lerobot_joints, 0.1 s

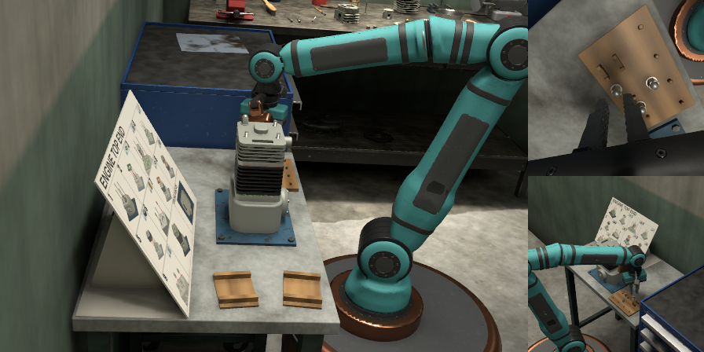R joints 21 -22 129 0 73 -85, 395 -125 69, 0 0 -100, -90 43 0, 19. Camera 665 1305 728, -17 -88 -45, -98 15 9
{"j1.pos": 20.6, "j2.pos": -22.1, "j3.pos": 128.9, "j4.pos": 0.1, "j5.pos": 73.3, "j6.pos": -85.4, "grip.pos": 18}

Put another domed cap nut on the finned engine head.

{"j1.pos": 20.5, "j2.pos": -22.0, "j3.pos": 129.3, "j4.pos": 0.1, "j5.pos": 72.8, "j6.pos": -85.2, "grip.pos": 18}
